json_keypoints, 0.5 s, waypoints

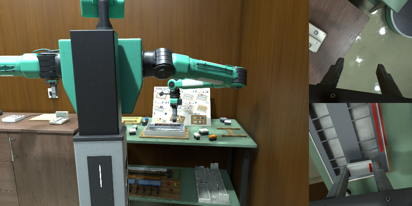R 400 -347 112, -1 0 -100, 97 -25 -1, 44. L 440 412 257, -1 0 -100, -96 -27 0, 62. Base. Camera -892 -184 459, 98 -3 -20, -3 -100 -2
{"right": {"points": [401.2, -346.5, 231.6, 369.4, -338.8, 111.9, 431.2, -355.0, 111.4]}, "left": {"points": [440.5, 411.8, 376.9, 400.5, 401.2, 257.1, 479.3, 423.3, 256.7]}, "base": [0.0, 0.0, 0.000]}

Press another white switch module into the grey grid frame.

{"right": {"points": [442.0, -236.1, 226.9, 417.2, -232.1, 107.1, 464.4, -240.3, 106.7]}, "left": {"points": [440.5, 412.6, 376.6, 400.5, 401.9, 256.7, 479.3, 424.0, 256.4]}}
